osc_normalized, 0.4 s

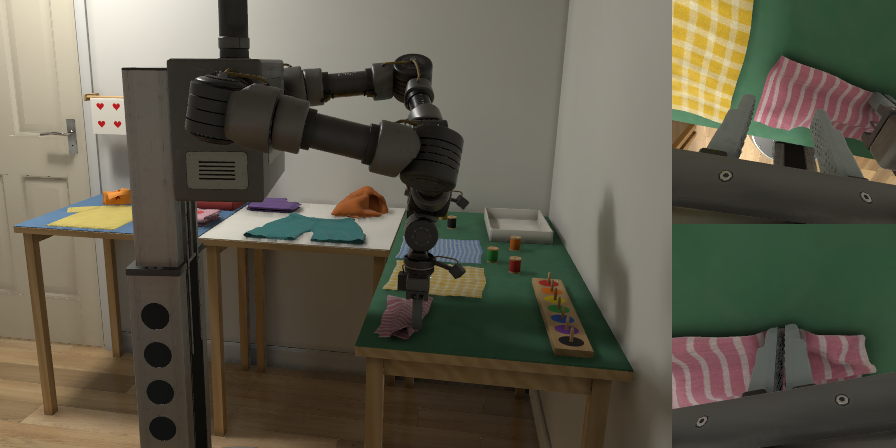R 449 -52 774, 0 -1 -100, -15 -99 1, 5. L 475 98 883, 0 0 -100, -14 -99 0, 52. Base. Camera 315 -1356 1332, -3 97 -25, 100 4 1

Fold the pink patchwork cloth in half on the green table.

[0.056, -0.003, -0.011, 0.000, 0.000, 0.000, 0.87, 0.000, 0.000, 0.000, 0.000, 0.000, 0.000, 0.05, 0.000, 0.000, 0.000]
